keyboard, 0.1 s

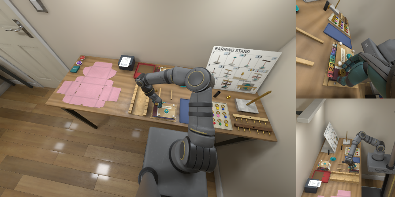R 59 667 346, 0 100 0, 79 0 -62, 27, tips 12 19 105, 18 59 105, 3 59 105. Base. Head 9 60. Camera 709, 0 86 50, 100 0 0

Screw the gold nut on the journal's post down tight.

> d1 r1 x1
